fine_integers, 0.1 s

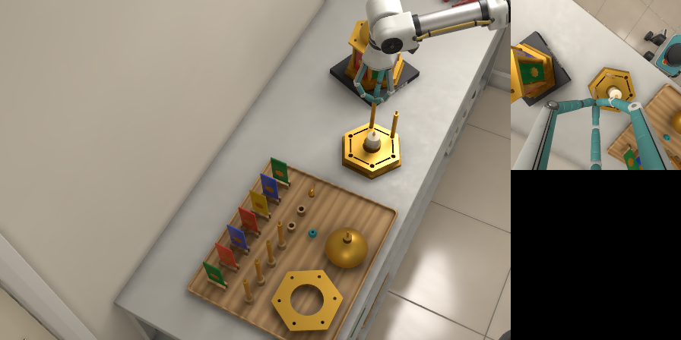R 498 -511 1012, -1 0 -100, 0 100 0, 1, tips 0 -9 199, 5 3 199, -5 3 199. Base. Camera 268 535 2274, 28 -48 -83, -91 -40 -8
49843,-51127,101219,-38,-31363,62,81,0,-852,19879,510,315,19919,-522,276,19902,0,0,0

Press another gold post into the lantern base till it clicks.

49893,-51193,100706,-40,-31374,63,67,0,116,19519,-717,-649,19318,672,-507,19383,0,-6,0
